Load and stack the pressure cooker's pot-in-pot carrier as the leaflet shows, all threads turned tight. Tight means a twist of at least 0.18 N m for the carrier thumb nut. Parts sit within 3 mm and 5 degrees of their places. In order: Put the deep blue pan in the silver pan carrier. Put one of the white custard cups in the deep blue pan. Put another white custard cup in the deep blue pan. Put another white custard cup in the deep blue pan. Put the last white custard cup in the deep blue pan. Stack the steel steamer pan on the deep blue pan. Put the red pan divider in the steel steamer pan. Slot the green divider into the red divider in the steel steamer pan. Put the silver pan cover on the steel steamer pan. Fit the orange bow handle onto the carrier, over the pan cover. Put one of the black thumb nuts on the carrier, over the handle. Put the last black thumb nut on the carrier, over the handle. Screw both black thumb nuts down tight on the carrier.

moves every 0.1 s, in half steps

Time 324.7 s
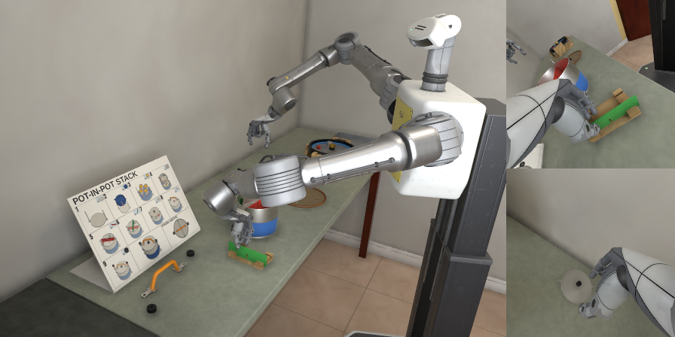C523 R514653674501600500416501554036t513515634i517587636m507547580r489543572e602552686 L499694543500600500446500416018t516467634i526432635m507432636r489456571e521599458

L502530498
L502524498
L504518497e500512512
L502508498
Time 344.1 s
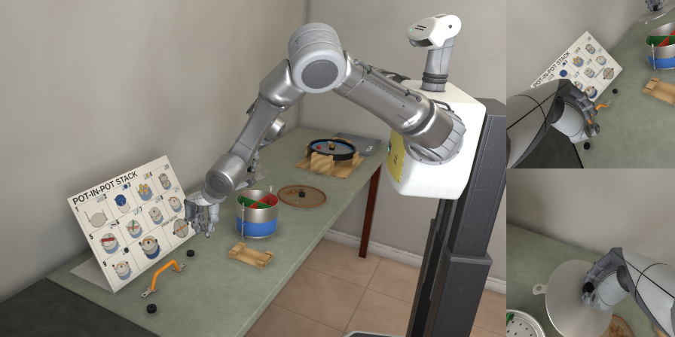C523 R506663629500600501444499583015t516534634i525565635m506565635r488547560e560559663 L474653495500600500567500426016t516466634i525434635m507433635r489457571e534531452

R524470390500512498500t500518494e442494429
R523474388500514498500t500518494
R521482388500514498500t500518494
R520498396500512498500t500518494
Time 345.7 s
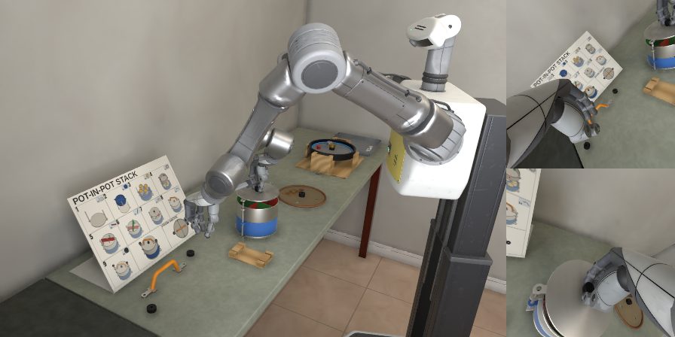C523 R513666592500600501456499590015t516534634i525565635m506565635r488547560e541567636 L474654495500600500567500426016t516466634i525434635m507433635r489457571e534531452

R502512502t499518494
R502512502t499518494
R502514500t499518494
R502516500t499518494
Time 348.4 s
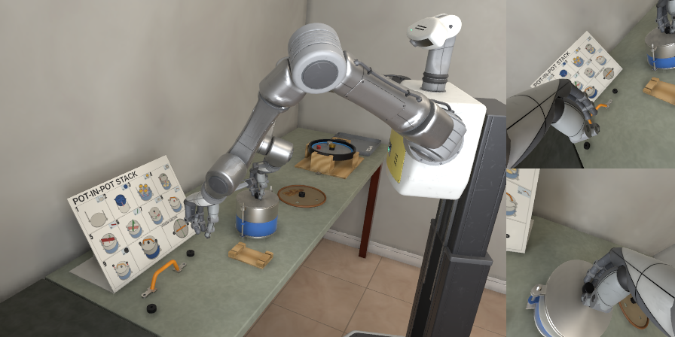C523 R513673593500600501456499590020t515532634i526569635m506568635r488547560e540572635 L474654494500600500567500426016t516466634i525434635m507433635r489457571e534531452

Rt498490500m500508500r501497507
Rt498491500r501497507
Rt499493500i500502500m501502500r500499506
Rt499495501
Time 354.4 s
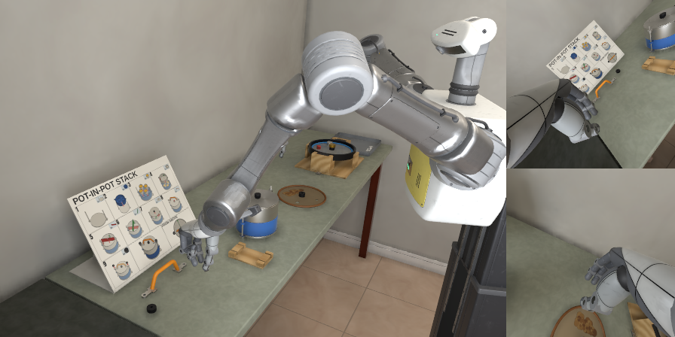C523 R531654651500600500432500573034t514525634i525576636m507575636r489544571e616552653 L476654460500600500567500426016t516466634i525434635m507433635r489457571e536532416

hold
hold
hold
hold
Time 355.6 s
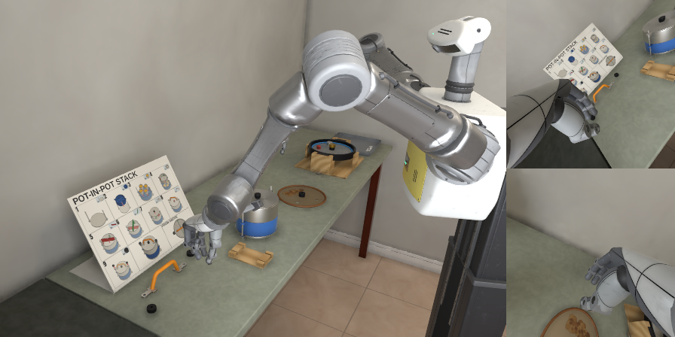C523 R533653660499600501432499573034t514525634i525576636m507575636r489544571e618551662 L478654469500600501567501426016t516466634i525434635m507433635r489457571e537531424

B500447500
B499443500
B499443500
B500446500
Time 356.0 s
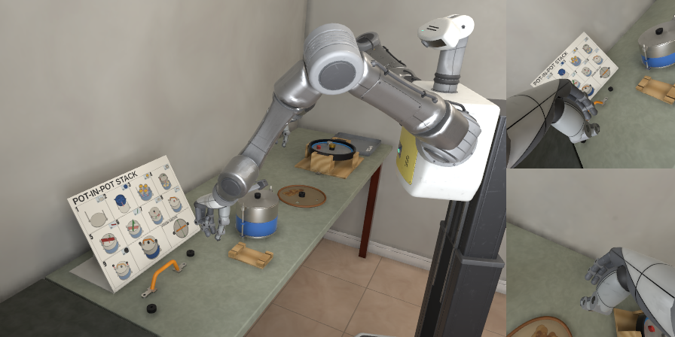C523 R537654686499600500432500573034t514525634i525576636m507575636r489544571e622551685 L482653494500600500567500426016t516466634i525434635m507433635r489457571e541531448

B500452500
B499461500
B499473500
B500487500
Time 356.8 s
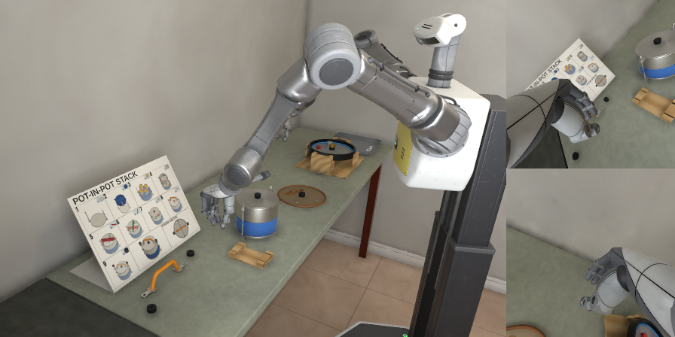C523 R538653699499600500432499573034t514525634i525576636m507575636r489544571e624551703 L483654507500600501567500426016t516466634i525434635m507433635r489457571e543532465

hold
hold
hold
hold
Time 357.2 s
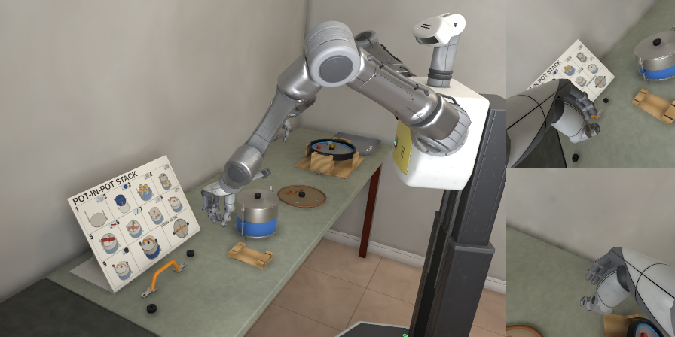C523 R539654700499600500432500573034t514525634i525576636m507575636r489544571e624551703 L484653509500600500567500426016t516466634i525434635m507433635r489457571e543531466

R501496496 L483512496500496500500t500501500i500498500m500498500
L464526501500492500500t499505500i500495500m500495500
L442540504500488500500t499506500i500494500m500494500
L426550504500484500500
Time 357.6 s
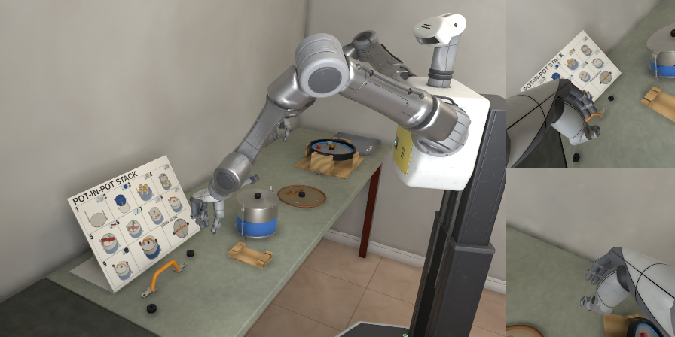C523 R539654700499600500432500573034t514525634i525576636m507575636r489544571e624551703 L474660509501600500572499431026t515470634i525429635m507428635r489457571e539537469

L420556505500484502500
L420558503500482502500
L420558503500482502500
L422558502500484502500
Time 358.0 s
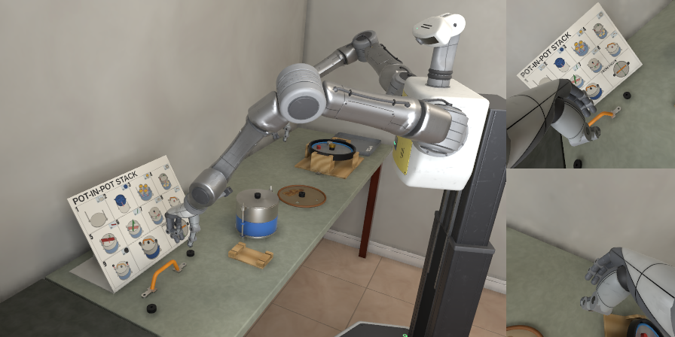C523 R539654700499600500432499573034t514525634i525576636m507575636r489544571e624551703 L456673511501600500580499440028t515471634i525428635m507427635r489457571e531554477

L424560502501484504500
L430562501501484504500
L450554501500488502500e489594520
L470542500500492502500e493574511
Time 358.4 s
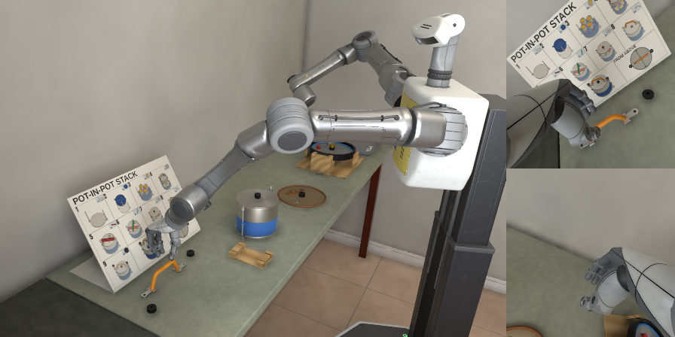C523 R539654700499600500432500573034t514525634i525576636m507575636r489544571e625552703 L443686511502600500586499448028t515471634i525427635m507427635r489457571e527574482

L488522498e497544506
Le497518504
hold
hold
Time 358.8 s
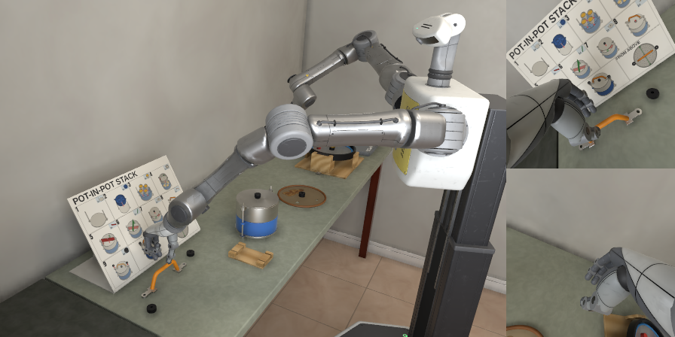C523 R539654700499600500432500573034t514525634i525576636m507575636r489544571e625551703 L442687512501600500586500449028t515471634i525427635m507427635r489457571e526578483

hold
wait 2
L502498500
hold
hold
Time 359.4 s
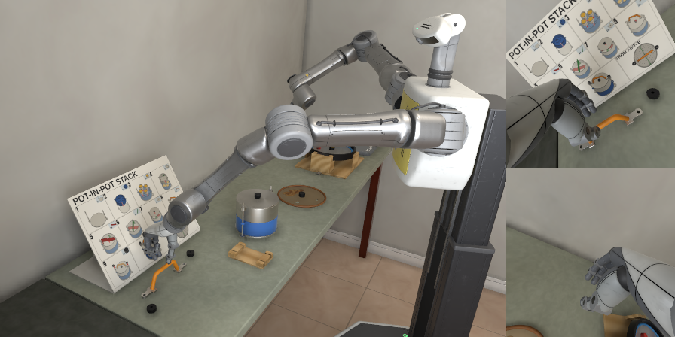C523 R539654700499600500432500573034t514525634i525576636m507575636r489544571e624551703 L441688512500600500586500449028t515471634i525427635m507427635r489457571e526578483

hold
L504508497
L506520497498500502500
L506526499
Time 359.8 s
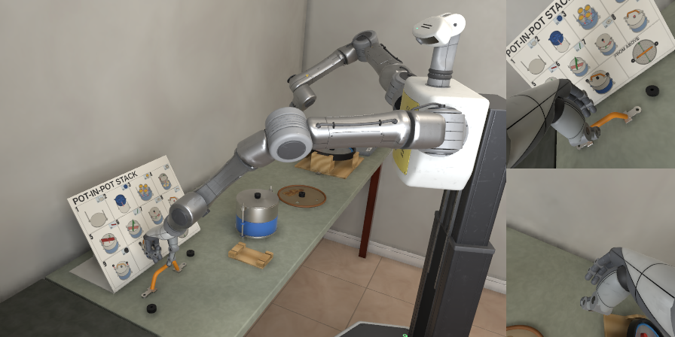C523 R539654700499600500432500573034t514525634i525576636m507575636r489544571e624551703 L442691511500600500586500449028t515471634i525427635m507427635r489457571e526580484

L504526499
L502522500
L504516497
L504506497
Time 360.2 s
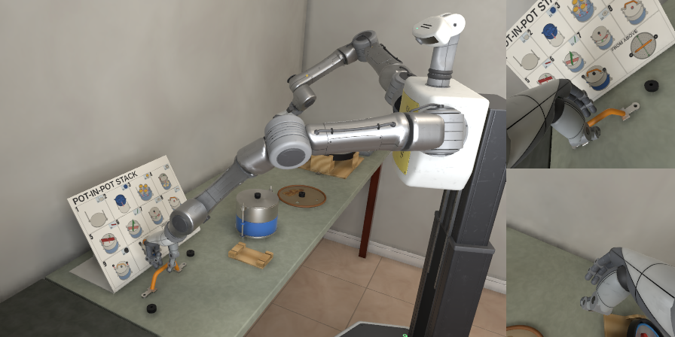C523 R539654700499600500432500573034t514525634i525576636m507575636r489544571e624551703 L442695511500600499586500449028t515471634i525427635m507427635r489457571e526585484

hold
hold
Lt500499500i500501500m500502500
Lt501496500i500504500m500505500
Lm500505500
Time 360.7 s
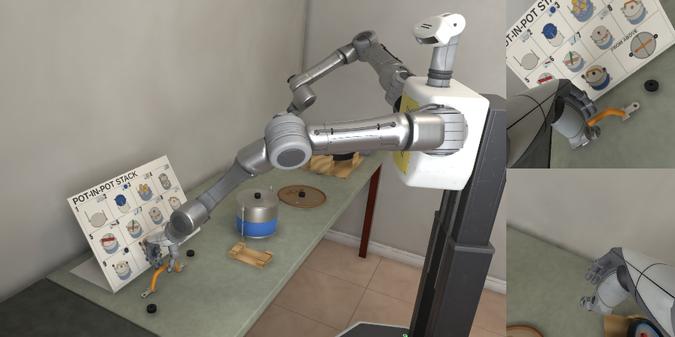C523 R539654700499600500432500573034t514525634i525576636m507575636r489544571e624551703 L442695511500600500586500449023t515469634i525430635m507430636r489457571e526585485

Lt501496500i500504500m500506500
Lt500497500i500504500m500506499
Lt500497500i500504500m500506499
Lt500497500i500504500m500505500
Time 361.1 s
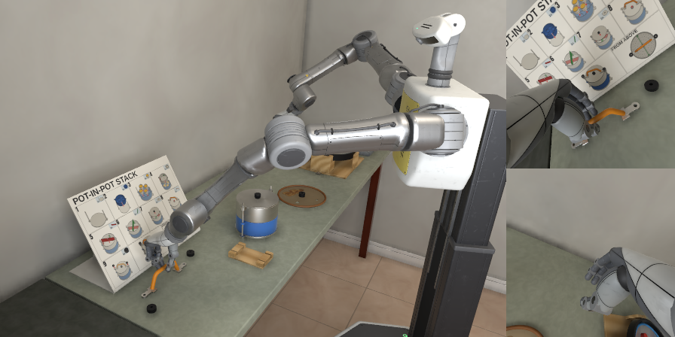C523 R539654700499600500432500573034t514525634i525576636m507575636r489544571e624551703 L442695511500600500586500449013t516465634i525435635m507438635r489457571e526585485

Lt500497500i500504500m500504500
Lt500497500i500505500m499500500
Lt500501500i500505500
Li500505500m500499500
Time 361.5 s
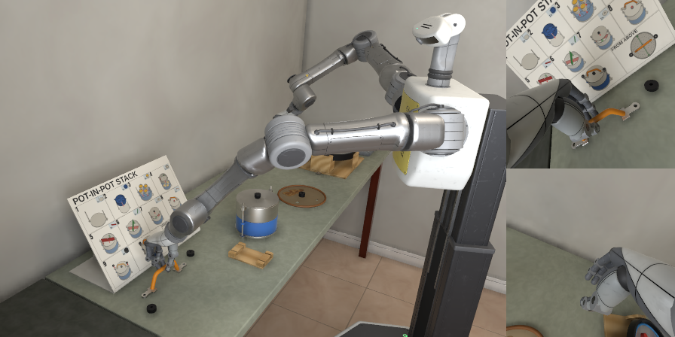C523 R539654700499600500432500573034t514525634i525576636m507575636r489544571e624551703 L442695511500600500586500449011t516465634i526439636m506438635r489457571e526585484

Lt500495499i500502499m500503499
Lt502486496i499503498m500506498r500499497
Lt502478493i498506497m499509496r500500497
Lt502480493i498508497m499509496r500500497
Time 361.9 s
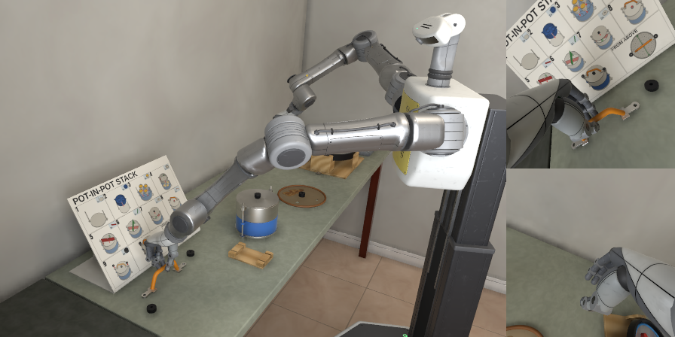C523 R539654700499600500432500573034t514525634i525576636m507575636r489544571e624551703 L442695511500600500586500449007t516462634i525439635m506439635r489457569e526585484

Lt502481494i498510497r500500497
Lt501482494i498510496r500500497
Lt501482494r500500497
Lt501482494r500499497
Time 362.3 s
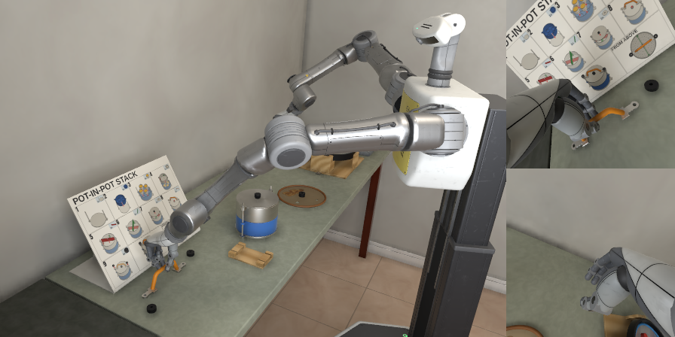C523 R539654700499600500432500573034t514525634i525576636m507575636r489544571e624551703 L442695511500600500586500449007t516463634i525439635m506440635r489456565e526585484

Lt501481493r500499497
Lt501481493r500499497
Lt501481494r500499497
L504496501t501482494
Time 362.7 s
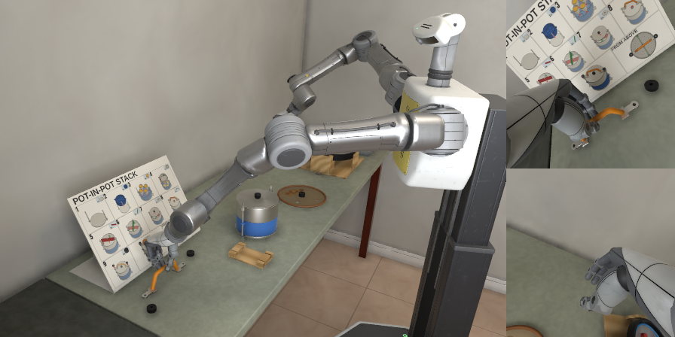C523 R539654700499600500432500573034t514525634i525576636m507575636r489544571e624551703 L442695511500600500586500449007t516463634i525439635m506440635r489455561e526585485

Lt501482494r500499499
Lt501482493r500499499
Lt501482493
Lt501482494
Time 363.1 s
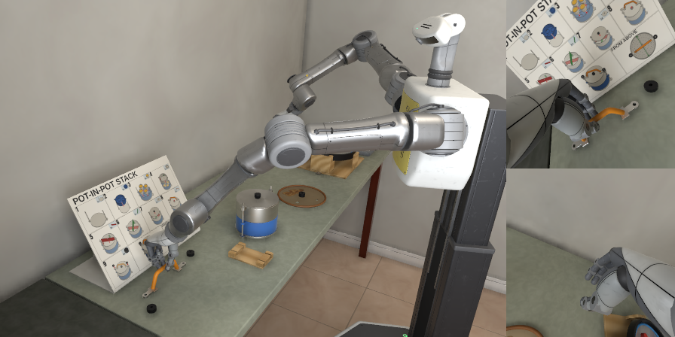C523 R539654700499600500432500573034t514525634i525576636m507575636r489544571e624551703 L442695512500600500586500449007t516463634i525439635m506440635r489454560e526585485

Lt500482494
Lt500482494e502514486
Lt500481494
Lt500481494
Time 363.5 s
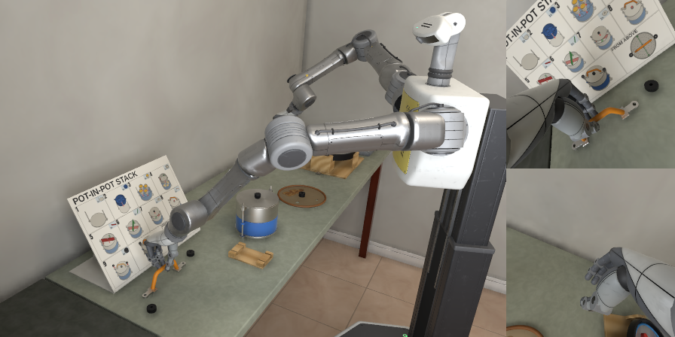C523 R539654700499600500432500573034t514525634i525576636m507575636r489544571e624551703 L442695512500600499586500449007t516463634i525440635m506440635r489454560e526585483

Lt500481494e503518477
Lt500481493
Lt500482493
Lt500482493e508524467
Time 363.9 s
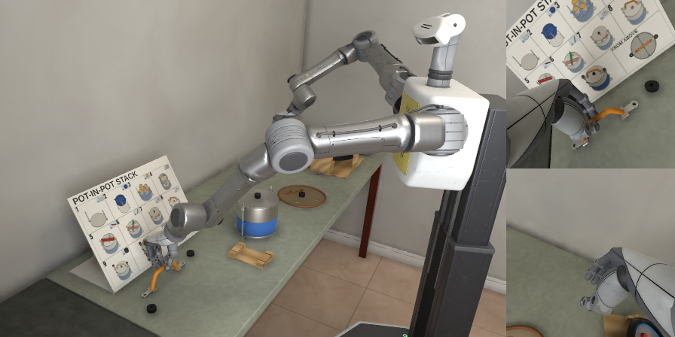C523 R539654700499600500432500573034t514525634i525576636m507575636r489544571e625551703 L442695512500600499586500449007t516463634i525439635m506440635r489454560e527586481

Lt500482494e511538450
Lt500482494e514542452
Lt500482494e515542460
Lt499482494e517548463
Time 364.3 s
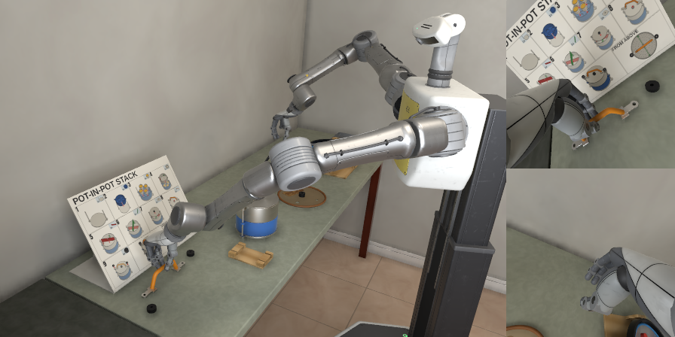C523 R539654700499600500432500573034t514525634i525576636m507575636r489544571e625551703 L442695512500600499586500449007t516463634i525440635m506440635r489454560e530593470

Lt499481494i499509497e520554467
Lt499481493e519554475
Lt499481493e518554483
L504498499t499482493e521556489
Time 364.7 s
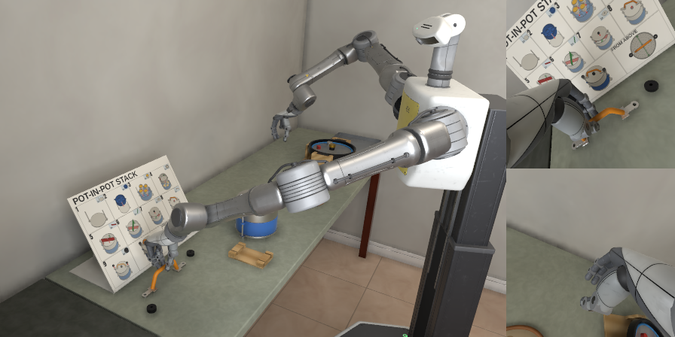C523 R539654700499600500432500573034t514525634i525576636m507575636r489544571e625551703 L442695512500600499586500449007t516462634i526439635m506440635r489454560e534604463

Lt499482493e522558495
Lt499482493e520558501
Lt499482493e519558508
Lt499482494e520558513
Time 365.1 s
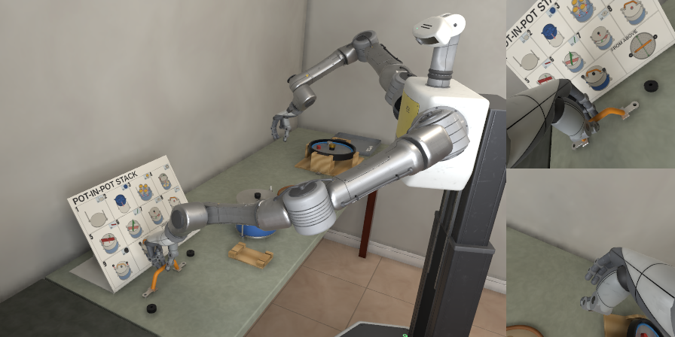C523 R539654700499600500432500573034t514525634i525576636m507575636r489544571e624551703 L442695512500600499586500449007t516463634i525439635m506440635r489454560e539616462

Lt499482494e519558522
L502494498t499482494e515550522
L502480500t499482494e508524511
L506462503t499482494e499498496
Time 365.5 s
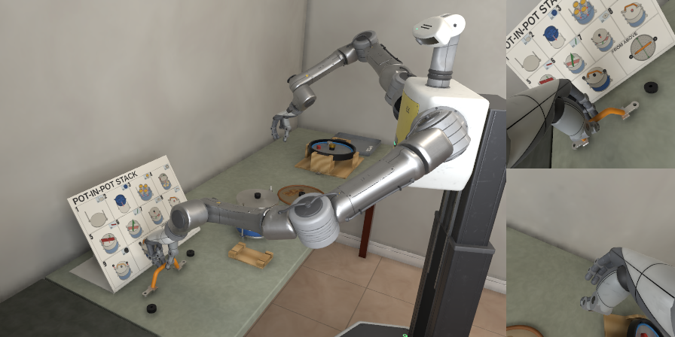C523 R539654700499600500432500573034t514525634i525576636m507575636r489544571e625552703 L442693512500600499586500449007t516463634i525440635m506440635r489454560e543626463

L516438514500502500500t498482493
L530428530t498482493
L543428547500502500500t498482493
L555436561t498482494
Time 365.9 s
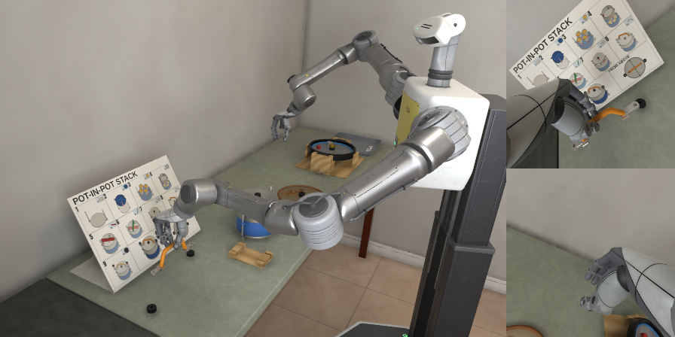C523 R539654700499600500432500573034t514525634i525576636m507575636r489544571e624551703 L449678520499600499585500448007t516463634i525440635m506440635r489454560e544622458

L562444568502504500500t498482494
L564450572t498482494
L564456574500504498500t498482494
L567458576t498482494
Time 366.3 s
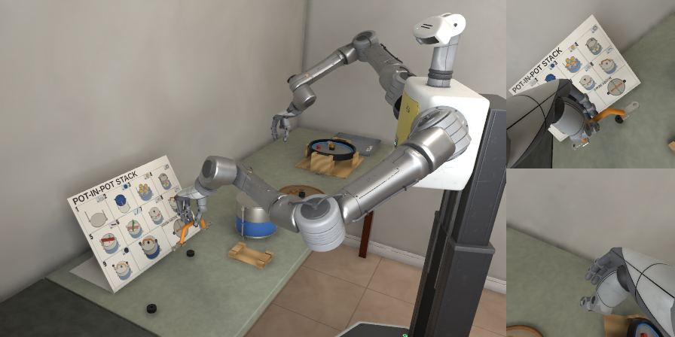C523 R539654700499600500432500573034t514525634i525576636m507575636r489544571e624551703 L462668535499600499584500446007t516463634i525440635m506440635r489454560e545623456

L567458576t498482494
L569458576500504498500t498482493
L566458574t498482493e484494528
L566458574500504500500t498482493i498509496
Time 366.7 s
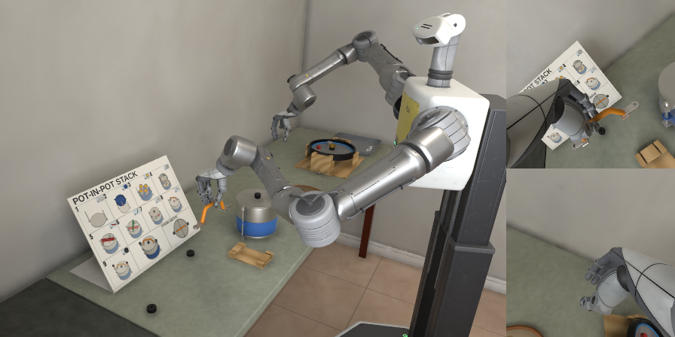C523 R539654700499600500432500573034t514525634i525576636m507575636r489544571e624551703 L477659552499600499583500445007t516463634i525440635m506440635r489454560e543623461

L566458574500504500500t498482494
L566460574502504498500t498482494
L566458574t498482494
L566458574500504500500t498482494
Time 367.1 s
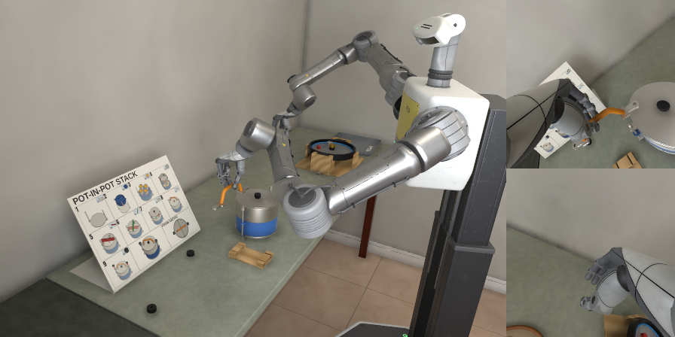C523 R539654700499600500432500573034t514525634i525576636m507575636r489544571e624551703 L491650568499600500582500443007t516463634i525440635m506440635r489454560e539623470

L566460574t497482494
L566466574500504498500t497482494
L569478576t497482494e485494569
L566494574500502500500t497482494
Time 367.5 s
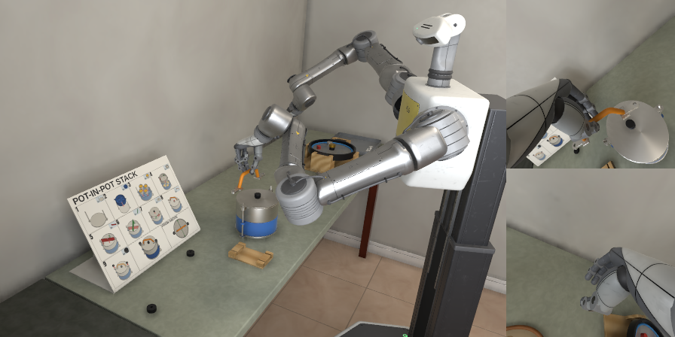C523 R539654700499600500432500573034t514525634i525576636m507575636r489544571e624551703 L503645583500600499581500441007t516463634i525440635m506440635r489454560e536622484

L554526559500504500500t497482494
L540550543t497482494
L523554521t497482494
L511540505t497482494
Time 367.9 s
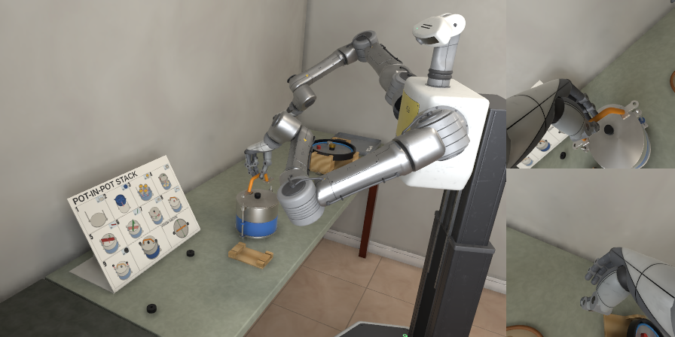C523 R539654700499600500432500573034t514525634i525576636m507575636r489544571e624551703 L512655593500600499580499440007t516463634i525440635m506440635r489454560e538628492

L504522497t497482494
Lt497482494
Lt497482494
Lt497482493
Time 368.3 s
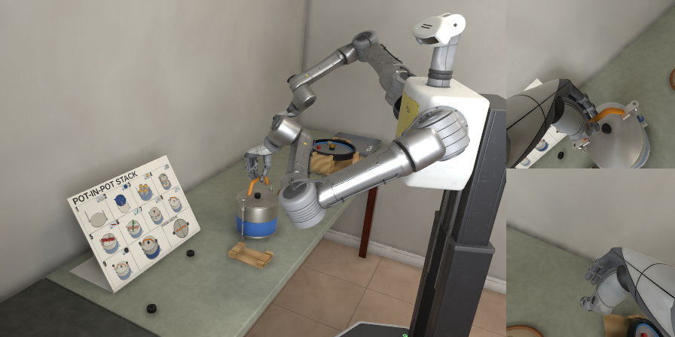C523 R539654700499600500432500573034t514525634i525576636m507575636r489544571e624551703 L512657593500600499580500440007t516463634i525440635m506440635r489454560e539630492

Lt497482493
Lt496482493
L501498496t496482494
L499498494t496482494
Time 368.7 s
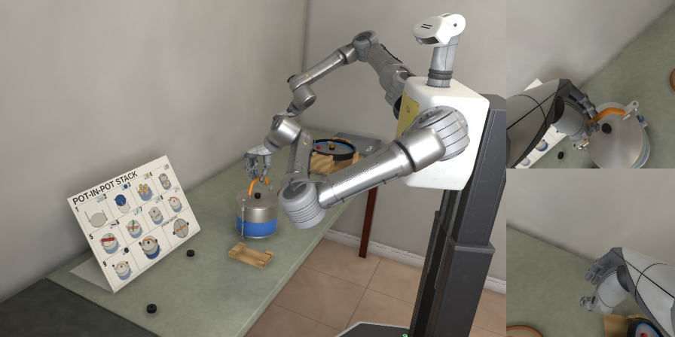C523 R539654700499600500432500573034t514525634i525576636m507575636r489544571e624551703 L512657593500600499580500440007t516463634i525440635m506440635r489454560e539630492

Lt496482494
Lt496482494
Lt496482493i499508497m500509495
Lt496482493
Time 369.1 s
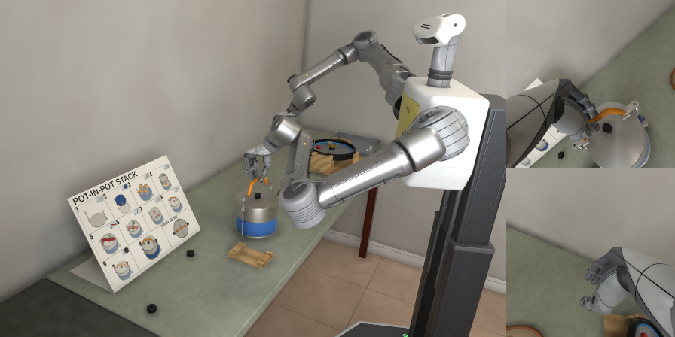C523 R539654700499600500432500573034t514525634i525576636m507575636r489544571e624551703 L512657593500600499580500440007t516463634i525440635m506440635r489454560e539630492

L504500499498500500500t496482494
L504504499496498503500t496482494m500508496
L502508500t496482494
L502510500t496482493
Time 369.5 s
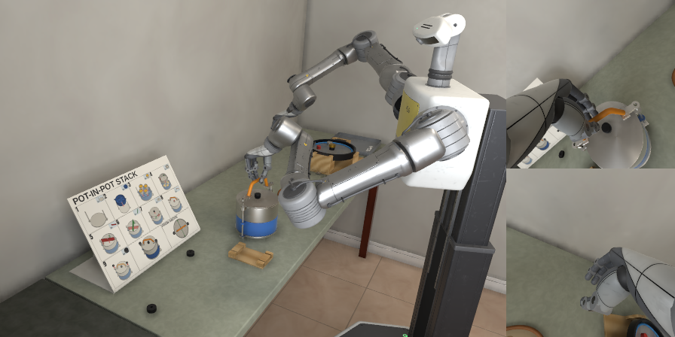C523 R539654700499600500432500573034t514525634i525576636m507575636r489544571e624551703 L512658593499600497580499440007t516463634i526440635m508440635r489454560e539630493

L502514498t496482493
L501516496t496482494
L502518498t496482494
L502524498t496482494
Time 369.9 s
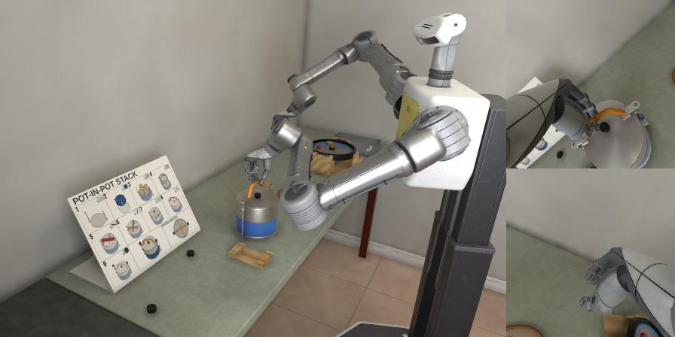C523 R539654700499600500432499573034t514525634i525576636m507575636r489544571e624551703 L512661593499600497580500440004t517461633i526441634m508441634r489454560e540631492

L501526496t496482494
Lt495489496i499506498
L502498498500500500500t500490496m499503499
L504496497t500489496
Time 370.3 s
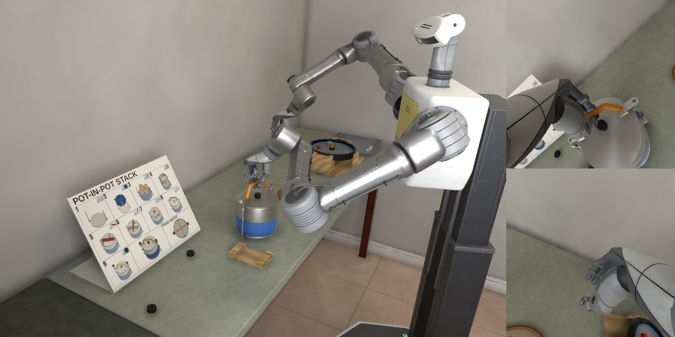C523 R539654700499600500432500573034t514525634i525576636m507575636r489544571e624551703 L512664593499600497580499440000t518454631i525444634m507445632r489454560e541633492

Lt498509503i500495502m500498503r500503511
Lm500500503
Lt499502501i500499500m500498501
L501498496500496500500t501488497i499506498m500503498r500499500
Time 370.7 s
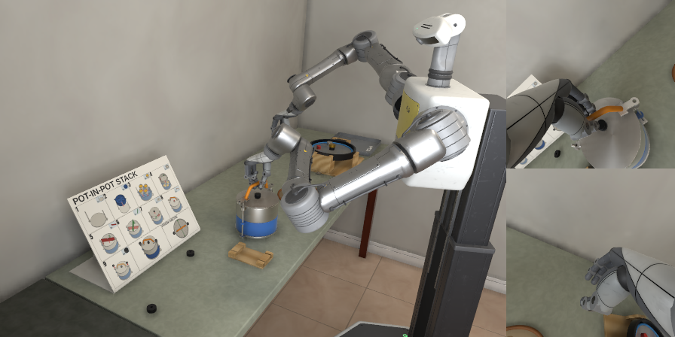C523 R539654700499600500432500573034t514525634i525576636m507575636r489544571e624551703 L512664593499600497580499441001t517459634i525441635m506444635r489457571e541633492

L501498496500494500500t502480493i498510497m500506496r500500497
L501498496500494500500t501484494r500500497
L501498494500494500500t501487495i498509497m499507497r500500497
Lt500488495i498509496m499507497r500500497
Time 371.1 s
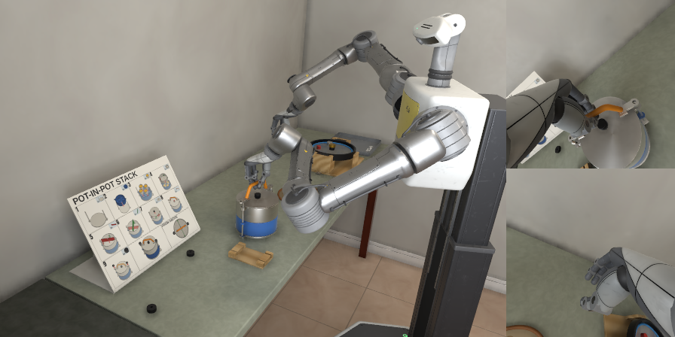C523 R539654700499600500432500573034t514525634i525576636m507575636r489544571e624551703 L512664592499600497583499444000t518454632i525443635m507446634r489456566e541634493

Lt500487495r500500497
Lt500487495i498508497r500499497
Lt500487495r500499497
Lt500487495r500499497
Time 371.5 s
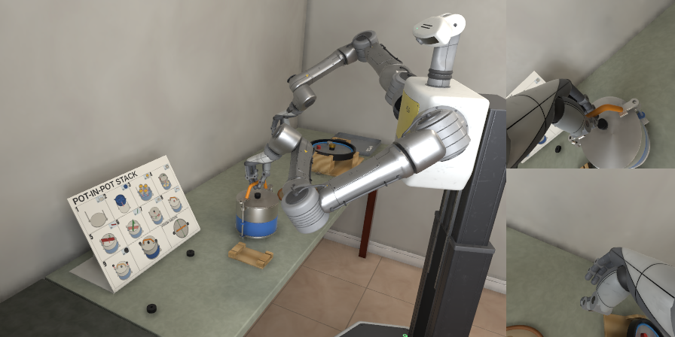C523 R539654700499600500432500573034t514525634i525576636m507575636r489544571e624551703 L512664592499600497583499444000t518454632i525444635m507446634r489455563e541634493

L504496497500498500500t500486495r500499498
L505496495500494500500t500486495
L507498495500492500500t500486495r500498499e499498504
L507498495500494500500t500486495i499509497
